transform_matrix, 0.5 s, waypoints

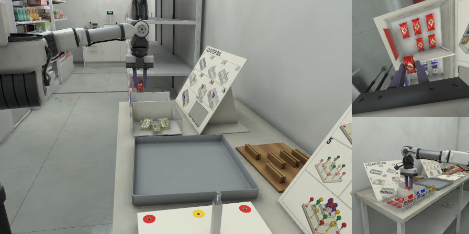R 668 376 971, -1 0 -100, 95 -32 -1, 27. Base. Camera 274 -707 1247, 44 83 -35, 89 -46 2
matrix: 0.323 0.946 -0.012 0.668 0.946 -0.323 -0.003 0.376 -0.007 -0.010 -1.000 0.971; gripper: 0.027
base: 0.000 0.000 0.000

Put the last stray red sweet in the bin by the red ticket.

matrix: 0.298 0.954 -0.002 0.677 0.954 -0.298 0.005 0.401 0.004 -0.004 -1.000 0.906; gripper: 0.024
